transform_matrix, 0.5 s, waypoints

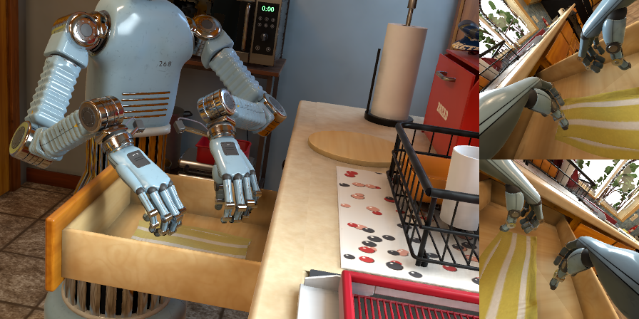R 584 -208 802, -11 8 -99, 96 26 -8, 40, tips 16 61 127, 24 117 128, 7 118 128, -11 118 122, -28 120 106. L 594 -50 803, -8 1 -100, -97 22 8, 40, tips 16 -61 127, 25 -118 128, 6 -117 127, -11 -118 122, -27 -120 107. Camera 1481 -729 1302, -74 59 -32, 59 80 11
right matrix: -0.255 0.961 -0.105 0.584 0.962 0.264 0.076 -0.208 0.101 -0.082 -0.992 0.802; gripper: 0.040; thumb: 0.016 0.061 0.127; index: 0.024 0.117 0.128; middle: 0.007 0.118 0.128; ring: -0.011 0.118 0.122; little: -0.028 0.120 0.106
left matrix: -0.224 -0.971 -0.085 0.594 -0.975 0.224 0.012 -0.050 0.008 0.085 -0.996 0.803; gripper: 0.040; thumb: 0.016 -0.061 0.127; index: 0.025 -0.118 0.128; middle: 0.006 -0.117 0.127; ring: -0.011 -0.118 0.122; little: -0.027 -0.120 0.107

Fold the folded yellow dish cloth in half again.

right matrix: -0.737 0.671 -0.077 0.600 0.670 0.741 0.046 -0.162 0.088 -0.017 -0.996 0.782; index: 0.025 0.118 0.128; little: -0.028 0.121 0.106
left matrix: 0.321 -0.947 -0.009 0.546 -0.946 -0.320 -0.053 -0.067 0.047 0.026 -0.999 0.781; thumb: 0.017 -0.061 0.127; index: 0.024 -0.118 0.128; ring: -0.011 -0.119 0.123; little: -0.027 -0.120 0.106
